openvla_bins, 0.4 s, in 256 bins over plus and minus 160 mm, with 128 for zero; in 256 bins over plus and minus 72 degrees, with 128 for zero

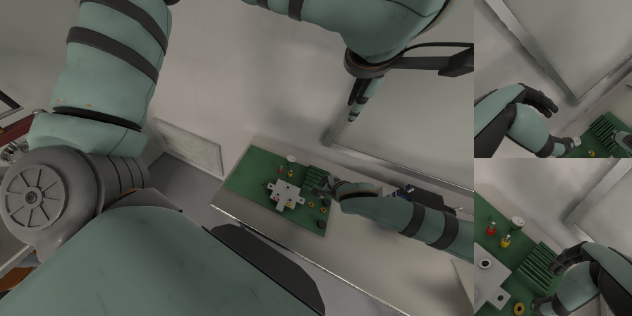R 302 116 570, -10 53 84, 49 -71 51, 46, tips 13 11 105, 18 68 105, 4 70 105. L 243 -102 327, 15 65 75, -52 70 -50, 42, tips 13 -14 104, 18 -68 105, 4 -70 105. Base. Head 33 54. Camera 674, 0 -59 -81

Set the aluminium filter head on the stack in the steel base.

112 151 172 130 125 129 152 128 128 128 128 128 128 128 127 128 112 164 192 125 132 124 150 128 131 128 128 127 128 128 128 128 128 128 128 128 128
